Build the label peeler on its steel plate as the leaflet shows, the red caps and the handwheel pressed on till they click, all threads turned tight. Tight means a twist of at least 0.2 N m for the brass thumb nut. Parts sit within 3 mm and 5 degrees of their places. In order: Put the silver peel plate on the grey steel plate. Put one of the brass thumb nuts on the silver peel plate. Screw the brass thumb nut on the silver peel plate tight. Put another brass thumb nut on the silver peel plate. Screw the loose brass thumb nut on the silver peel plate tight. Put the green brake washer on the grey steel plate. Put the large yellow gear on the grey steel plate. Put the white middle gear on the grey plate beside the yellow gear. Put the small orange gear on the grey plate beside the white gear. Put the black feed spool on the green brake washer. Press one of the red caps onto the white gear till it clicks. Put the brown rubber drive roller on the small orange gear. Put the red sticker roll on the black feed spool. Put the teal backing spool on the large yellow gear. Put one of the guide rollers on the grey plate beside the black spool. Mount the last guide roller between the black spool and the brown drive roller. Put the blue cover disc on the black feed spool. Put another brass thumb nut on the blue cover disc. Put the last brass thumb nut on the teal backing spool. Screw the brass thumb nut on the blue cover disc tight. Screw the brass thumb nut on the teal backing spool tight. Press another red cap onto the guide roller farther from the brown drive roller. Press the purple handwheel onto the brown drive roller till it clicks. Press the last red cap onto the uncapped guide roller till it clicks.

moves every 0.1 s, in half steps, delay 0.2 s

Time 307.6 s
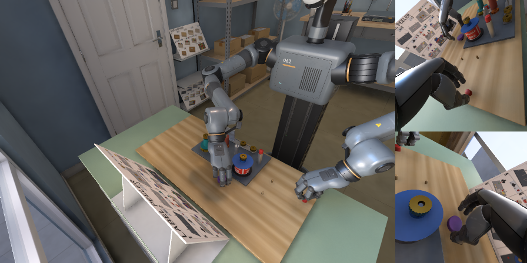C539 R514649369500600500506500400054t517511623i527582624m506582624r487540566e511602483 L584650346500600500600500498027t517475623i525431625m506432625r487460567e682559369

R500516500t500504500i500495500m500495500
Rt501510499i500496500m500496499r500500499
Rt502524494i499490498m500491497r500500497
Rt504538486i499482495m500483493
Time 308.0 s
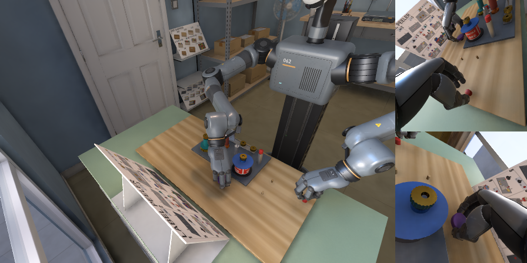C539 R514654369500600500505500400037t517520623i526573625m506573625r487540566e511605483 L584650346500600500600500498027t517475623i525431625m506432625r487460567e682559369

Rt504538485i499481494m500482493r500500497
Rt505538485i498478494m500479493r500500497
Rt505536485i498479494m500480493
R500496500t505534487i498481495m500481494r500500497
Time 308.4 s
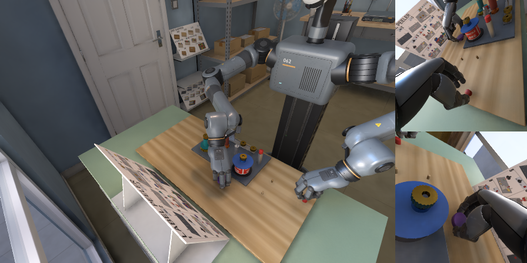C539 R514654369500600500505500400031t516524623i526572624m506572624r487540563e511605483 L584650346500600500600500498027t517475623i525431625m506432625r487460567e681559369

R500476500t504530489i499484496m500485495r500500497
R500452502t503526492i499486497m500487496 L500500500
R503432510t503522494i499488498m500488497r500501498
R503426524t503519495i499490498m500490497r500501498
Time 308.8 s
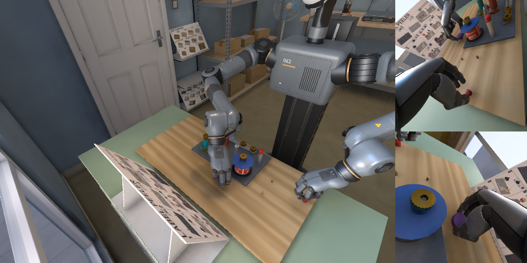C539 R514651369500600500506500400032t516524623i526572624m506572624r487540559e511604483 L584650346500600501600500498027t517475623i525431625m506432625r487460567e682559369

R509440552t502517496m500491497
R513460577500500498500t502515496i499491498r500501499e474480574
R514476595
R516480601t502520495i499489498m500490497r500501499
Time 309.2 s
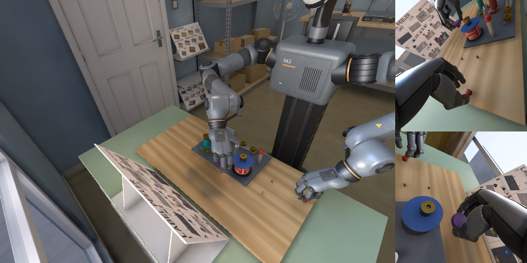C539 R515637377500600500506500400033t517523623i526572625m506572624r487541557e508599488 L584650346500600501600500498027t517475623i525431625m506432625r487460567e682559369

R518482601t503525493i499487497m500488496
R518484599t503527492i499486497m500487496
R518486597
R515488591
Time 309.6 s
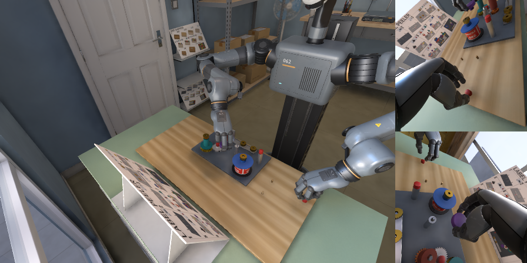C539 R519633399500600499505499400032t517523623i526572625m506572624r486542556e504596509 L584650346500600501600500498027t517475623i525431625m506432625r487460567e682559369

R512498567
R506508540
R503510516t503525493i499488497m500488496
R500504504t503524493
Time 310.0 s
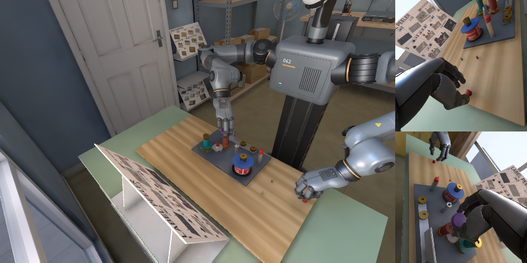C539 R522631416500600500505500400032t517523623i526572625m506572624r486542556e506590528 L584650346500600500600500498027t517475623i525431625m506432625r487460567e682559369

Rt503523494m500489497
Rt503522494i499489497
R500500500 L500502502
R500506500m500490497 L500516500
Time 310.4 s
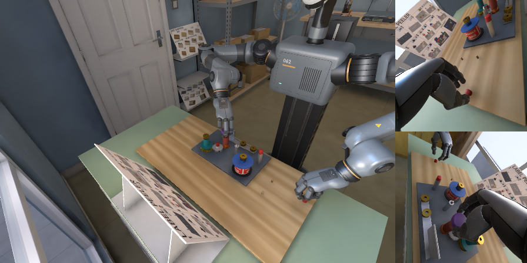C539 R522632417500600500506500400032t517523623i526572625m506572624r486542556e506590530 L584650346500600501600500498027t517475623i525431625m506432625r487460567e682559369

R500510500498500502500 L502530500t500496500i500504499m500504499e484500493
R500514500 L502532500t500494500i499506499m500506499
R500516500 L500526500i500505500
R500520502 L500516502t500496500i500503500m500505500
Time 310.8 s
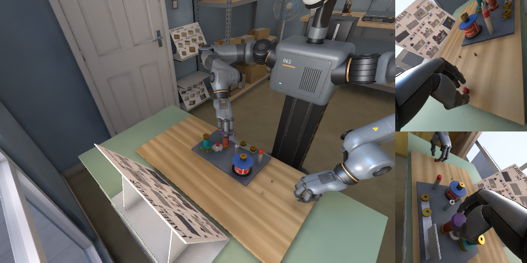C539 R522634417499600500506500400032t517523623i526572624m506572624r486542556e506590530 L584654346500600501600500498024t517474623i525433624m506433625r487460567e680559368

R500526500t502524493i499488497m500489496 Lt500496500i500503500m500504500
R500522500 Li500504500m500504500
R500526500t502526492i499487497m500488496 Lt500496500i500504500m500504500
R498526500t503529491i499486497m500487496 Lt500498500i500504500m500501500
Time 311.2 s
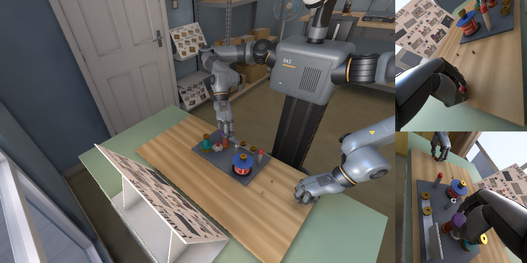C539 R522636417499600499506499400032t517523623i526571624m506571624r486542556e507592530 L584657346500600500600500498013t517468623i525438624m506440624r487460567e678560367

Rt503531490m500486496 Lt501493498i500502499m500503499
R500516498i499485497 L500502496t502479492i499509497m500509495r500500498
R500508498 Lt503471487i499512495m500513493r500500497
R498500498 Lt502480492i499510496m500510495
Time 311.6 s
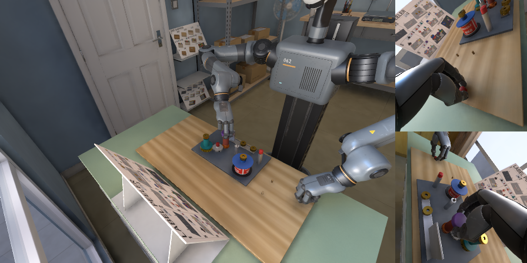C539 R522636417499600499505499400032t517523623i526571624m506571624r486542556e507592530 L585657347500600500600500498009t517466623i525440624m506441625r487460567e678560367

R500494500t503530491i499487497m500487496 Li499511496m500511495r500500497
R500494500t503528492i499488497m500488496 Lr500500497
Rt503525493i499489497m500489496 L498500500
Rt502521494i499490497m500490496 Lt502482493r500500497
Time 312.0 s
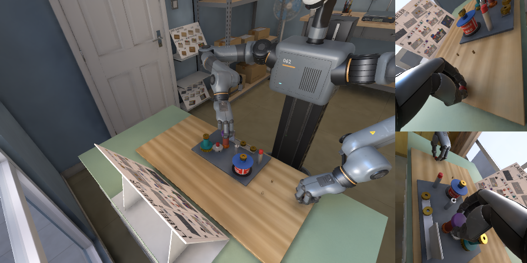C539 R522636417500600500505500400032t517523623i526571625m506571624r486542556e507592530 L584657346500600500600500498006t517463622i525441624m506442624r487460563e679560368

Rt502519495i499491498m500491497
Rt501514497i500494499m500494498 L500498500
Rt500505500i500498500m500498500 L500486502t502483494i499510497m500510496r500499497
R500496500498502500500t500499500i500501500m500501500 L494470506
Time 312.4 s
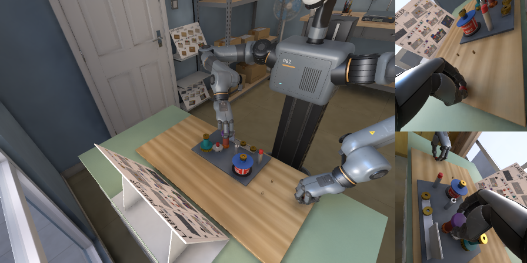C539 R522636417500600500505500400032t517523623i526572625m506572624r486542556e507592530 L584657346500600500600500498006t517464623i525441624m506442624r487460560e678560367

R500496500i500501500m500501500 L474460530500502500500
Rt500499500i500502500m500502500 L451456553t501484494m500509495r500499499
Rt500499500i500503500m500503500 L436456566500504500500t501484495i499509497m500508496e466476496
R498498500t500494500i501506500m500506500r500499502 L430460572500504500500t501485495r500499499
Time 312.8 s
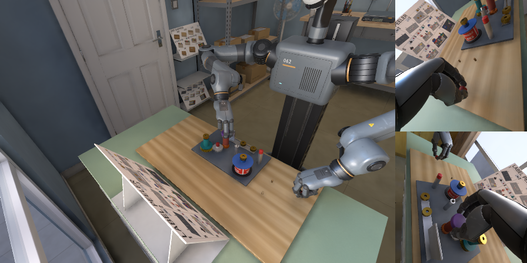C539 R522635417499600499505499400036t517520624i526573625m506573625r486542556e507591530 L580650350500600501600500497006t517464623i525441625m506442624r487459557e679559368

R500486500t500494500m500506500r500499505 L428460574500504500500t501486495i499508497
R498472504t500498500i500501500m500501500r500499505 L430460574500504500500m500507497
R483468521502502500500t500495500i500504500m500504500r500499505e505466522 L432460574t501486495e442476497
R466472540502506500500t500491500i501509500m500509500r500499505 L430460574500504500500
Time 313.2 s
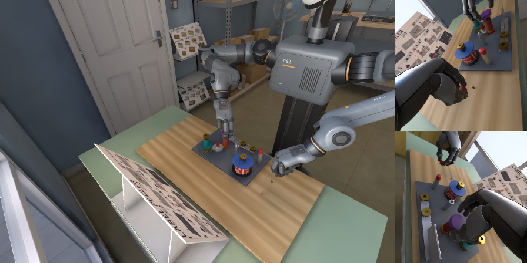C539 R522633417499600499505499400047t517515624i526578625m506579625r487541559e507591530 L565641366500600500600500494006t517465623i525441624m506442624r486457556e670554367

R447476559500512500500t500486500i501514500m500514500r500499505 L430460576
R438482572500516498500 L430458576500504502500
R436486576500516498500r500500502 L430458574e431476512
R436486574500514500500 L432462572500504502500e427474518
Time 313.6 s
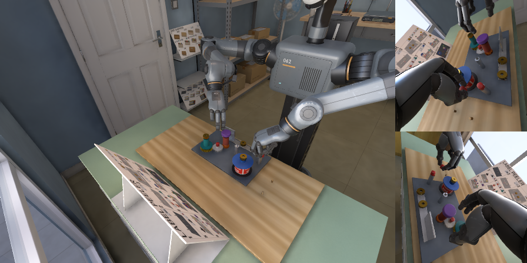C539 R513627426499600499498499400067t517505624i527589625m506589625r487540565e510582539 L550633382501600500600499492006t517465623i525441624m506442624r486457556e657549367

R434484574502514500500 L438474566
R434484574502516500500 L447490555500502500500
R438486570502516500500 L466518536
R444488565502514500500t500501500 L483544517
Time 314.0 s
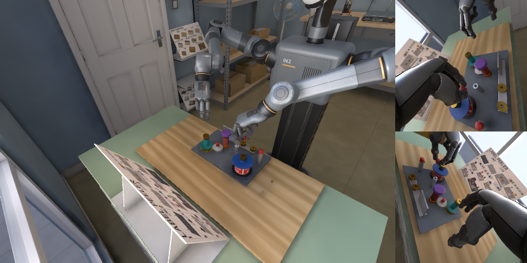C539 R500624443500600500487500401075t517501624i528592625m506592625r487540566e521566552 L536626397500600500599500490006t517465623i525441624m506442624r486457556e642544370

R457490549500510500500 L494550504t501484494i499509497m500508496
R472494530500508500500 L500542500t501486495i499508497m500507496
R487496513 L500524500
Lm500507497
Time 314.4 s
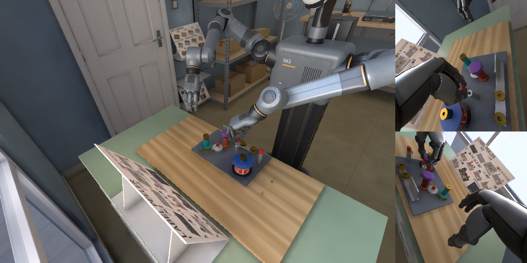C539 R489622455500600499478499402074t517502624i528592625m506592625r487540566e530555557 L532634401501600500599499489006t517464623i525441624m506442624r486457556e633548370

R500500502
L502500500t501484495m500508497
hold
L502502498502500504500
